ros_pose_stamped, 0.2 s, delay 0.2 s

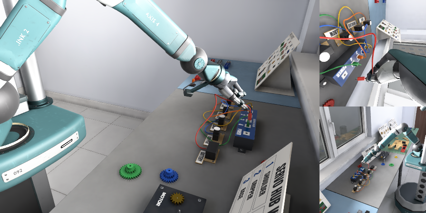R 528 499 139, 72 3 -69, -4 100 1, 0, tips 14 41 125, 17 49 125, 6 45 62. Base. Camera 636 -205 452, -46 77 -44, 86 52 1
pose: {position: {x: 0.5279, y: 0.4992, z: 0.1391}, orientation: {x: -0.014, y: 0.920, z: 0.012, w: 0.391}}
gripper: {position: 0.0000}
thumb: {thumb_x: 0.0137, thumb_y: 0.0405, thumb_z: 0.1253}
index: {index_x: 0.0171, index_y: 0.0490, index_z: 0.1248}
middle: {middle_x: 0.0064, middle_y: 0.0452, middle_z: 0.0624}
base: {forward: 0.0000, left: 0.0000, turn_left: 0.000}

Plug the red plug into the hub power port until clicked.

pose: {position: {x: 0.5320, y: 0.4924, z: 0.1215}, orientation: {x: -0.010, y: 0.920, z: 0.010, w: 0.391}}
thumb: {thumb_x: 0.0167, thumb_y: 0.0595, thumb_z: 0.1193}
index: {index_x: 0.0197, index_y: 0.0354, index_z: 0.1192}
middle: {middle_x: 0.0064, middle_y: 0.0452, middle_z: 0.0623}
